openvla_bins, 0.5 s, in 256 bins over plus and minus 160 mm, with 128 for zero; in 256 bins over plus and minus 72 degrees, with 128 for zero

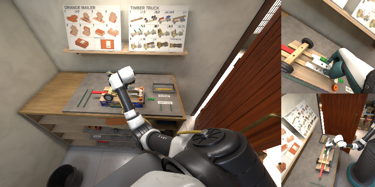R -99 -48 733, -12 65 75, 7 -75 66, 6, tips 15 31 125, 16 60 126, 7 44 66, -10 41 59, -21 41 53. Base. Head -33 46. Camera 689, 0 -69 -72

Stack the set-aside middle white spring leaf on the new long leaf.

127 131 131 128 128 128 0 128 128 128 128 128 128 128 128 128 128 128 128 128 128 128 128 128 128 128 128
